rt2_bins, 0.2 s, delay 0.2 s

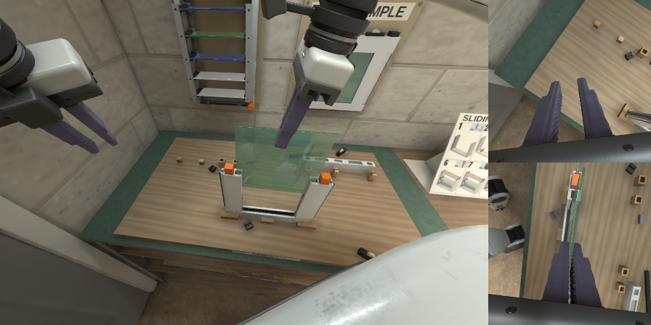R 376 -201 348, 10 17 -98, 87 -49 1, 4. L 480 131 362, 43 0 -90, 22 -97 11, 23. Base. Head -21 46. Camera 145 -29 568, 65 -25 -72, -36 -93 0

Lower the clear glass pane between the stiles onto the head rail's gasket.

0 128 128 106 128 128 128 255 128 128 128 128 128 128 210 128 128 128 128 128
